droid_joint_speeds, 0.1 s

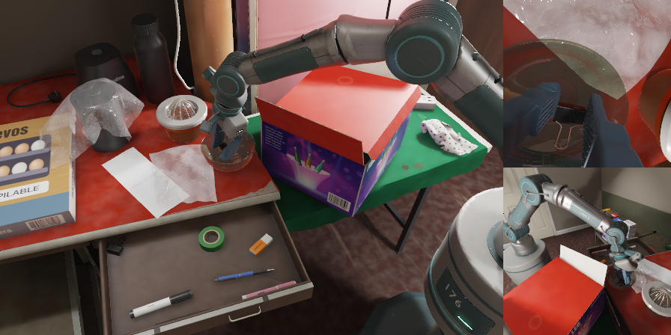R joints 47 49 71 -5 45 122, 527 -557 117, 14 -23 -96, 21 -94 26, 30. Torso joints 110. Camera 744 204 850, -26 -64 -72, -92 39 -2

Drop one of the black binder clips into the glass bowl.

[0.00, 0.00, 0.00, 0.00, 0.00, 0.00, 0.75, 0.000]
